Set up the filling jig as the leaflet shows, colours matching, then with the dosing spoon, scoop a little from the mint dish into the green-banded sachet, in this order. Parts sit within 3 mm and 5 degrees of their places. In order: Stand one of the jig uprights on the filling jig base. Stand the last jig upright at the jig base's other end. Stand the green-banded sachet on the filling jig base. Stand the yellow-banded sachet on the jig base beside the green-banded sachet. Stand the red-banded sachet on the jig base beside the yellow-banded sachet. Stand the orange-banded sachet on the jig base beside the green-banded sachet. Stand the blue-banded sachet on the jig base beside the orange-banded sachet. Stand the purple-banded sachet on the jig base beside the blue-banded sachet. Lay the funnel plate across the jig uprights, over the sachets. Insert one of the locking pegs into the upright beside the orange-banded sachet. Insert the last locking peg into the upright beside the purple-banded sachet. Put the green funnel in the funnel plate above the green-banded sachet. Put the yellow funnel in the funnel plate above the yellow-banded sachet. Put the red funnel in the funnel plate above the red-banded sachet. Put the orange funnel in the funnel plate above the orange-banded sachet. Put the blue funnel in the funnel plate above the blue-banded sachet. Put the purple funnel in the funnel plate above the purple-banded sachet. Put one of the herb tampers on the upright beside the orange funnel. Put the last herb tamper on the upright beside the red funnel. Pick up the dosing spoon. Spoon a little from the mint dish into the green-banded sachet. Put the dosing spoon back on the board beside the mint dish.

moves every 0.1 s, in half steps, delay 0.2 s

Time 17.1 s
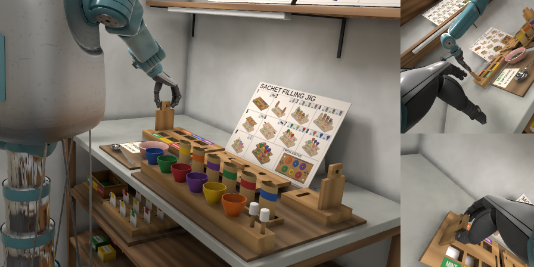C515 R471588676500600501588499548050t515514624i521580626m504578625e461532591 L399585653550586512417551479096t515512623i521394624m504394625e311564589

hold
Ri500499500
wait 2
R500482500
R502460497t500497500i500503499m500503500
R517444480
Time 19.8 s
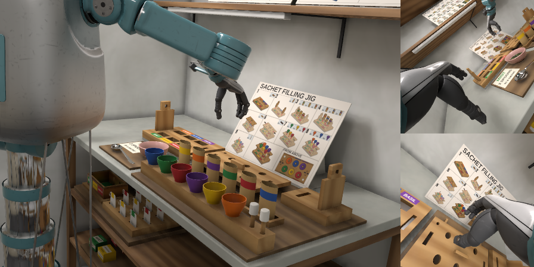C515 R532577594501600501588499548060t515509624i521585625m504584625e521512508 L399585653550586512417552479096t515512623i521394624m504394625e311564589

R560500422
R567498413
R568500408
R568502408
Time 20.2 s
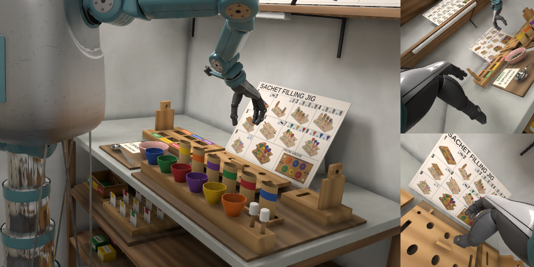C515 R544577578501600501588499548060t515509624i521585625m504584625e520480510 L399585653550586512417552479096t515512623i521394624m504394625e310564589

R567502410
R565502412
R565502412
R567502413497500500500
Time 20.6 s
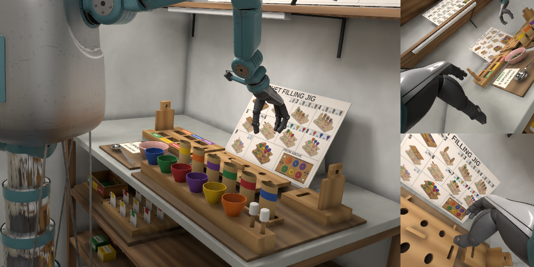C515 R559577559500600501588499548060t515509624i521585625m504584625e517473505 L399585653550586512417552479096t515512623i521394624m504394625e310564589

R567502413
R567502413
R565502412500502500500
R565502412
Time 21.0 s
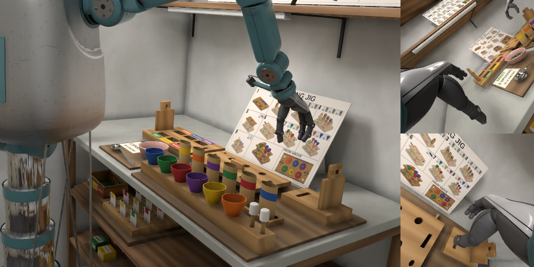C515 R573578540500600500588500548060t515509624i521585625m504584625e516475500 L399585653550586512417551479096t515512623i521394624m504394625e310564589

R567502413
R561504421
R548508436
R533510457
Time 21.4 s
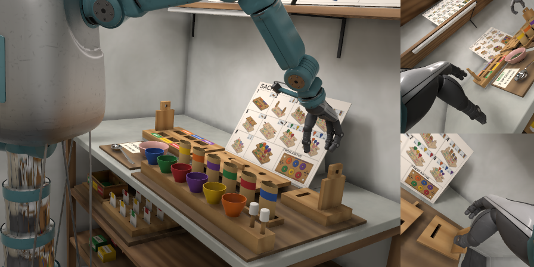C515 R587578521499600500588500548060t515509624i521585625m504584625e516482496 L399585653550586512417551479096t515512623i521394624m504394625e310564589

R518512478
R507512490
R502508497
R501504498
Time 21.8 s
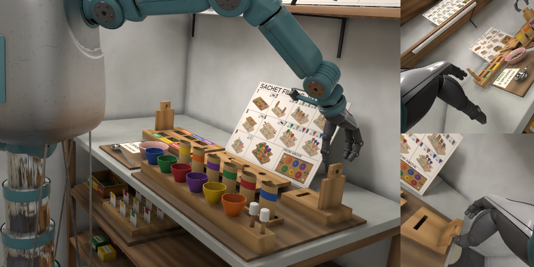C515 R593580513500600500588500548060t515509624i521585625m504584625e518488497 L399585653550586512417551479096t515512623i521394624m504394625e310564589

hold
hold
hold
R500514500
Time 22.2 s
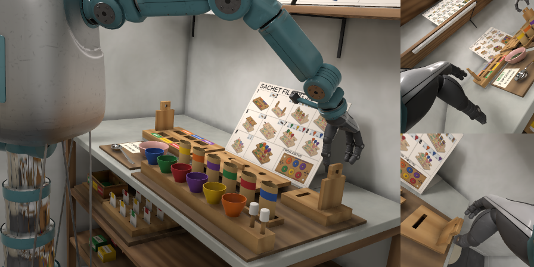C515 R593581512500600500588500548060t515509624i521585625m504584625e518488497 L399585653550586512417551479096t515512623i521394624m504394625e310564589

R501526498
R502532501
R502530501500502500500
R500520500
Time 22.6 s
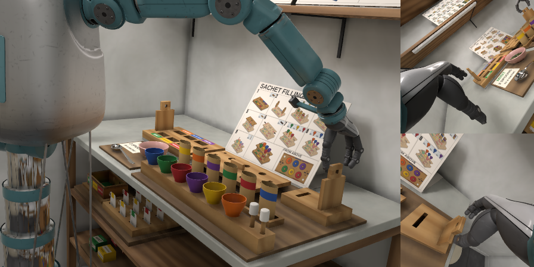C515 R593586512500600500588500548060t515509624i521585625m504584625e518492497 L399585653550586512417551479096t515512623i521394624m504394625e310564589

hold
hold
Rt500504500i500497500m500497500
Rt500510500i500492500m500492500
Rt500513500i500488500m500488500
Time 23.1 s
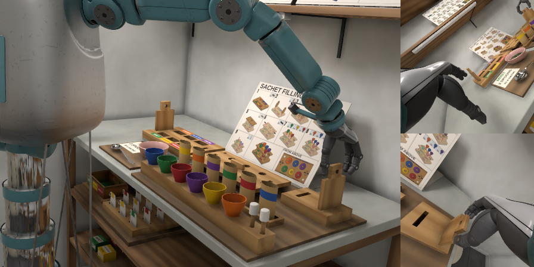C515 R593588512500600500588500547059t515510624i521584625m504583625e519494498 L399585653550586512417551479096t515512623i521394624m504394625e310564589

Rt500511500i500488500m500488500
Rt500503500i500498500m500499500
Rt501512497i500493498m500498499
Rt503525493i499485496m500495498
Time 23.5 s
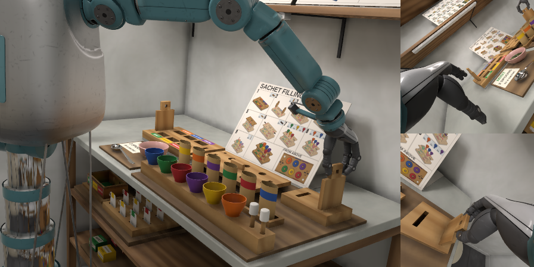C515 R593588512500600500588500547036t515521624i521573626m504571625e519494498 L399585653550586512417551479096t515512623i521394624m504394625e310564589

Rt504532489i499479494m500490497
Rt503529490i499478493
Rt504530489i499473492m500492498
Rt504529490i499472492
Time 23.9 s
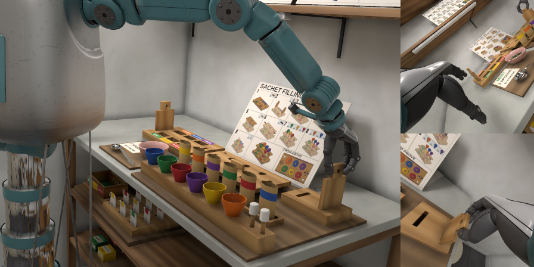C515 R593588512500600500588500547028t514527623i521575625m504564622e519494498 L399585653550586512417551479096t515512623i521394624m504394625e310564589

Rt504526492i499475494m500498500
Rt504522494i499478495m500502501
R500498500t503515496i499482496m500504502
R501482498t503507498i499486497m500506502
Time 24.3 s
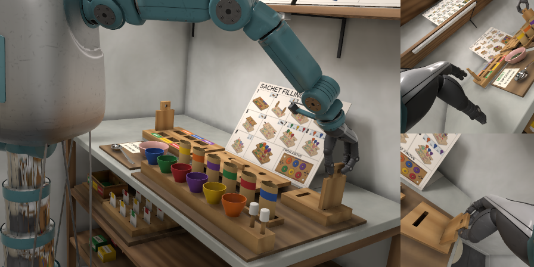C515 R593588512500600500588500547026t514527623i522575626m504560622e519494498 L399585653550586512417551479096t515512623i521394624m504394625e310564589

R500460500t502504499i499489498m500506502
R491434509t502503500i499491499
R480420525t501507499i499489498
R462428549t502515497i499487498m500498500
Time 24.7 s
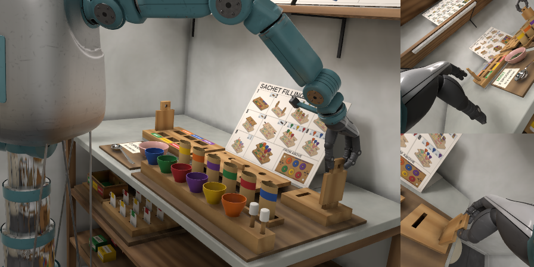C515 R593580513500600500588500547032t515523624i521573625m504567624e517487497 L399585653550586512417551479096t515512623i521394624m504394625e310564589

R446450572t502518496i499486497m500497499
R436474582t502518496i499485497m500496499
R434490586t502516496i500486497m500498499
R434498586t502513497i500487497m501500500
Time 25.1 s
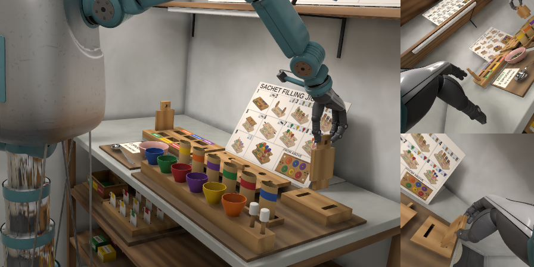C515 R582569526500600500588500547030t515524624i521573626m504565624e514470499 L399585653550586512417551479096t515512623i521394624m504394625e310564589

R434500586t502510498i500489498m500502501
R433502587t502509498i499490498e504476540
R431504586t502508499e505480545
R433504585t502507498i499491498m500501500e505486545
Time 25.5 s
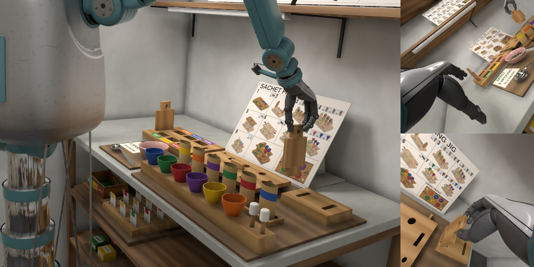C515 R568569545500600500589500547030t515524624i522573626m504565624e513464506 L399585653550586512417551479096t515512623i521394624m504394625e310564589

R434504586502498501500t501507499e505492545
R433502587e506496546
R433502587t501511498i500490498
R433502587t502516497i500488498m500498500
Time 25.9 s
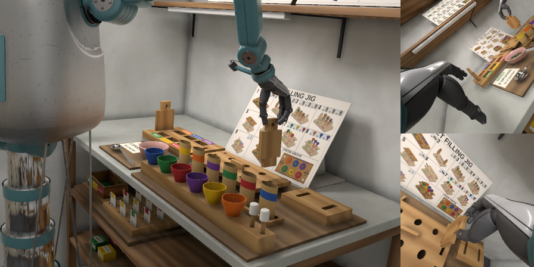C515 R554570564500600500588500547032t515522625i521572625m504566624e514462516 L399585653550586512417551479096t515512623i521394624m504394625e311564589

R433502587
R431502586t502514497e507514559
R434502586t502510498i499489498m500501500e503512568
R435502588t501507498i499491498m500502500e498512575
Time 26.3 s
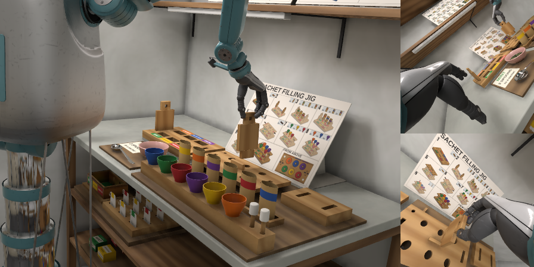C515 R539570582500600500588500547030t515524624i522574626m504565624e516464527 L399585653550586512417551479096t515512623i521394624m504394625e311564589

R435500588t501505499i499492498m500503500e490512583
R433500587t501504500i499493499e481506589
R432502589t502508499i499492499e480514584
R433506587t502513497i499489498m500498500e483528576
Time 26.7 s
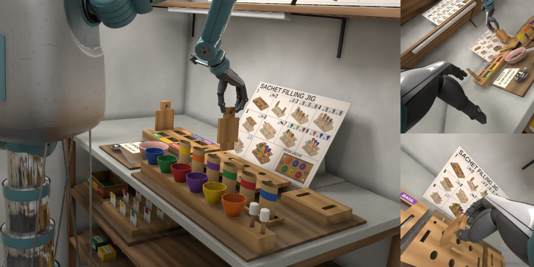C515 R525571601500600500588500547033t515522625i521573626m504567624e514466545 L399585653550586512417551479096t515512623i521394624m504394625e311564589

R436512582t502514497e486540568
R449524565t501512497i500490498e484538560
R465532542t501510498i500491498m500501500e484534550
R482528522t501508498
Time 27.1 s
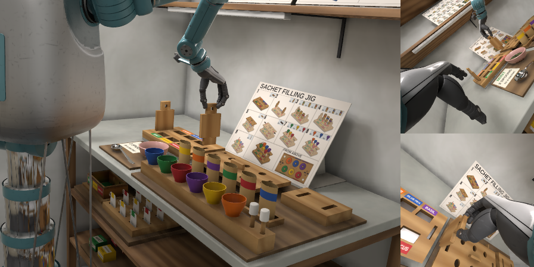C515 R512574618500600500588500547031t515523625i521573626m504565624e510473560 L399585653550586512417551479096t515512623i521394624m504394625e311564589

R494518508t501507499i500492499
R500512500
R500506500t502511498i499489498m500499500
hold
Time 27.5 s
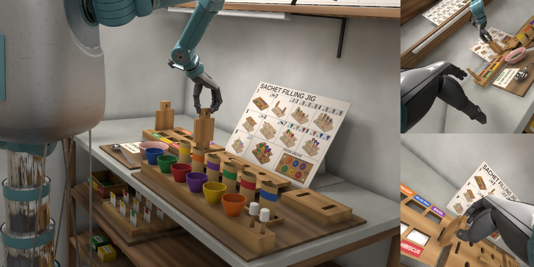C515 R510579620500600500588500547032t515523625i522573626m504567624e509476565 L399585653550586512417551479096t515512623i521394624m504394625e311563589

Ri499491498
Rt501510498
Rt501509498i500492498m500501500
hold
R503496500504500501500
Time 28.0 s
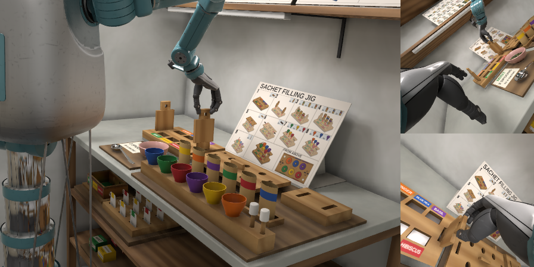C515 R510579620500600500588500547031t515523625i521573626m504566624e509477565 L399585653550586512417551479096t515512623i521394624m504394625e311563589

R502492497510500503500t502512498i499490498m500499500
R501492496510500503500t502515497i499487498m500498500
R500494497506500502500t502516496i499487497
R500496500
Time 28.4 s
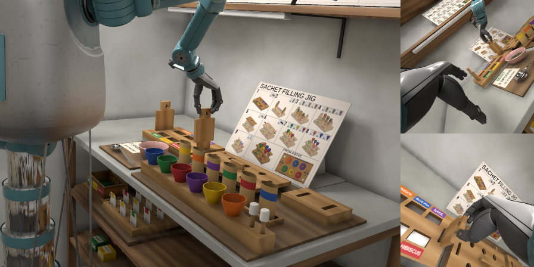C515 R510578620498600505588499547031t515523624i521573626m504566624e511477562 L399585653550586512417551479096t515512623i521394624m504394625e311564589

R500498500502500501500t502512498i500488498
R500498500t501509498i500490498m500501500
Rt501508498
Rt501507499i499491498m500502500
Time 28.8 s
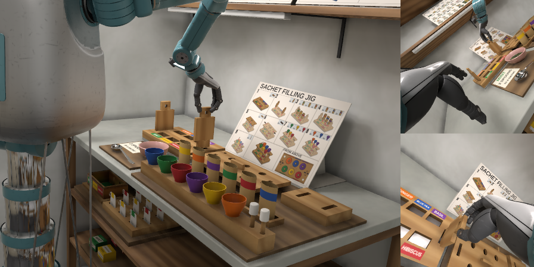C515 R510577620498600507588499547030t515524624i521573626m504565624e512477561 L399585653550586512417551479096t515512623i521394624m504394625e311563589

Rt502506499i499492499
Rt502510498i499490498m500501500
R498504499503502500500t502513498i500489498m500499500
R498508499
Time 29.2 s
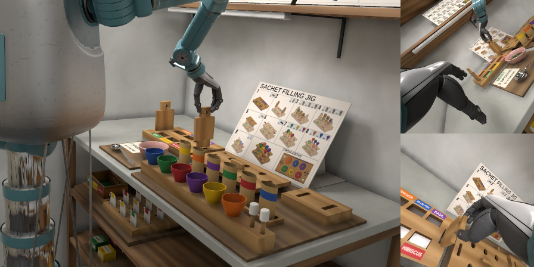C515 R510577620498600507588499547032t515523624i521573626m504567624e511477561 L399585653550586512417551479096t515512623i521394624m504394625e311563589

R498514499
R500518500502500501500t501511498i499490498
R500524500t501509498i499491498m500501500
R500528500t501506499i499493499
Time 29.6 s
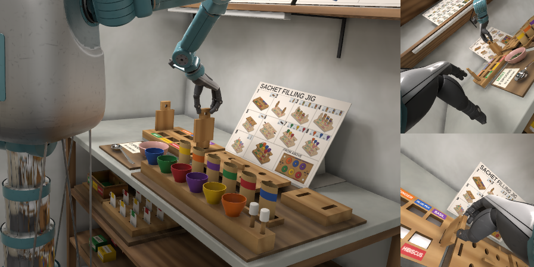C515 R510580620498600508589498546031t515523625i522573626m504566624e512479561 L399585653550586512417551479096t515512623i521394624m504394625e311563589

R499524502t501505499i500494499m500502501
R500516500
R500510500m500501500
Ri499493499e494498508
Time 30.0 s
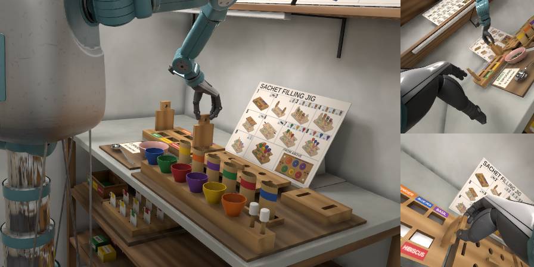C515 R510585620497600509589498546032t515523625i521573626m504567625e512483563 L399585653550586512417551479096t515512623i521394624m504394625e311563589

R500502500t502507499
Rt502509498i499491498m500499500
Rt502511498i500490498m500498500
Ri500489498
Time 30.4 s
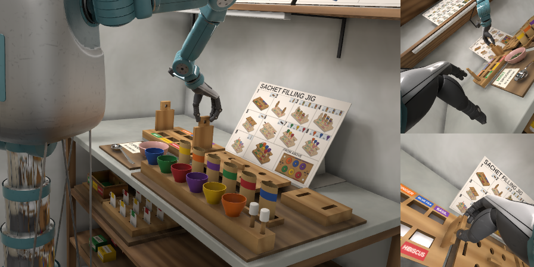C515 R510586620497600509588498547033t515523625i521573626m504568625e511482564 L399585653550586512417551479096t515512623i521394624m504394625e311564589

Rt502512498
Rt501511498i499490498
Rt501505499i499495499
Rt500499500i500499500
Ri500501500m500501500
Rt500498500i500501500m500503500
Rt500498500i500502500m500504500
Rt500497500i500503500m500504500
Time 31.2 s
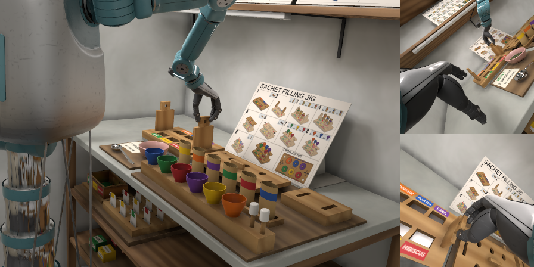C515 R510586620497600509589498546034t515522625i521574626m504566625e511482564 L399585653550586512417551479096t515512623i521394624m504394625e311564589

Rt500492500i500507500m500510501
Rt501492500m500511501
hold
Rm500505500
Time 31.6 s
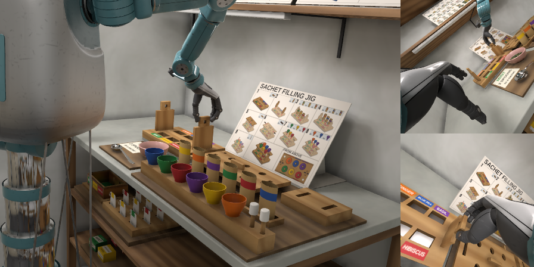C515 R510586620497600509589498546045t515516625i521580626m504574625e511482564 L399585653550586512417551479096t515512623i521394624m504394625e311564589

Rt500499500i500500499
hold
hold
hold
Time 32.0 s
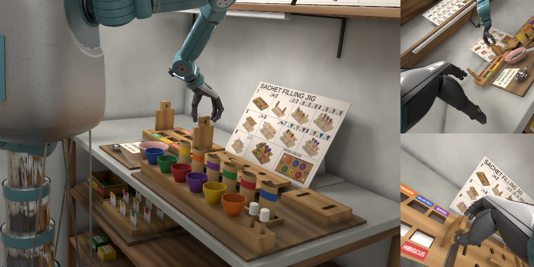C515 R510586620497600509589498546054t515512625i521581625m504581625e511482564 L399585653550586512417551479096t515512623i521394624m504394625e311564589

R500486500
R500470500
R498452499
R498444499
R500450500
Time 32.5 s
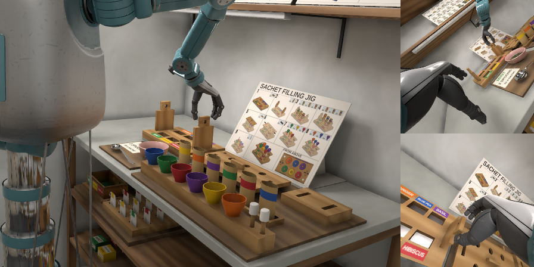C515 R510582620497600509588498547054t515512625i521582625m504581625e511478562 L399585653550586512417551479096t515512623i521394624m504394625e311564589

R502462501
R500480500
R500492500
hold
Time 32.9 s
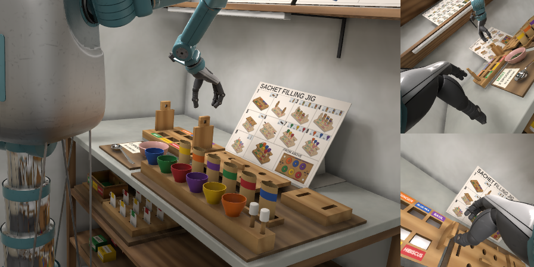C515 R510572620497600509588498547054t515512625i521582625m504581625e512473558 L399585653550586512417551479096t515512623i521394624m504394625e311564589

hold
hold
R500490500e503498495 L500490500e495486504
R500474500e509492487 L500474500e490466507
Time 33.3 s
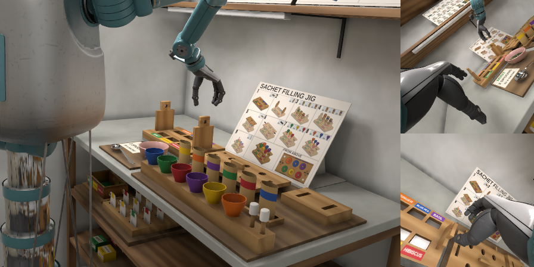C515 R510571620497600509589498546054t515512625i521582625m504581625e512473558 L399585653550586512417551479096t515512623i521394624m504394625e311564589

R500458500e513482482 L500456500e489450509
R501448498e510472483 L500448500e489446509
R500448500e505466486 L500448500e491448509
R500456500e503466492 L500456500e494452505
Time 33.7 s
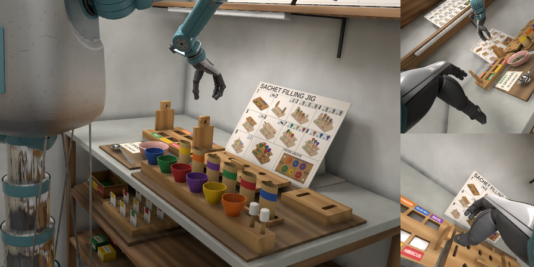C515 R510563620497600509589498546054t515512625i521582625m504581625e514469554 L399576653550586513417551479096t515512623i521394624m504394625e308555591

R500460500e502468494 L500460500e495452504
R500460500e502468497 L500460500e495452504
R500468500e500470500 L500468500e497454500
R500484500e500482503 L500484500e499468502
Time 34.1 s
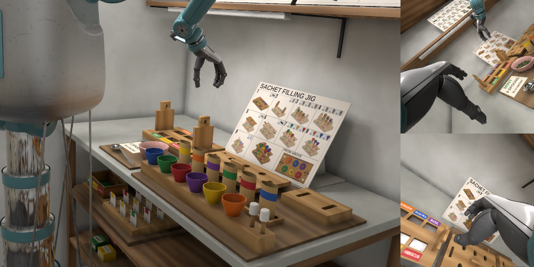C515 R510554620497600509589498546054t515512625i521582625m504581625e514461553 L399567653550586512417551479096t515512623i521394624m504394625e307544592

Re500498503
L500500500
hold
hold
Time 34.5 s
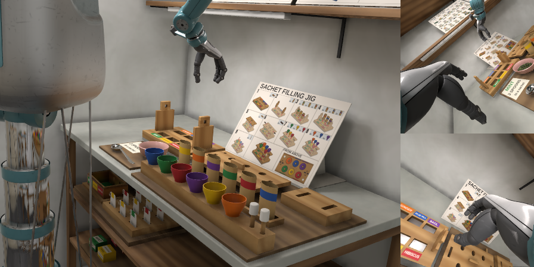C515 R510552620497600509589498546054t515512625i521582625m504581625e514459553 L399565653550586512417551479096t515512623i521394624m504394625e307540592

hold
B504505501
B512516504
B520529507
B525536509
